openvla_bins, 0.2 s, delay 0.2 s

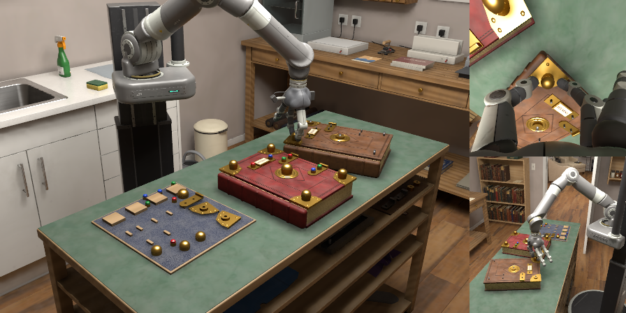R 223 -90 1763, 0 91 42, -26 -40 88, 35, tips 0 -30 176, 30 125 157, 0 29 178, -30 123 159. Base. Camera 1616, 0 -91 -42

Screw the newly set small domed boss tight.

128 128 128 128 128 128 46 128 128 128 128 128 128 128 128 128 128 128 128 128 128 128
